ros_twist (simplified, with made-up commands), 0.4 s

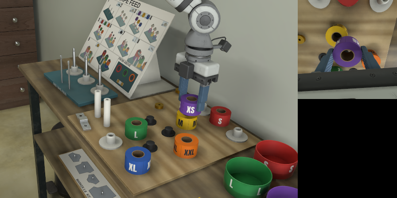R 591 -395 920, 0 0 -100, 8 -100 0, 57. Camera 41 -984 1319, 51 73 -45, 84 -54 7

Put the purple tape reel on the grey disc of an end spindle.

twist: {linear: {x: -0.058, y: 0.224, z: 0.036}, angular: {x: 0.00, y: 0.00, z: 0.00}}
gripper: {position: 0.049}
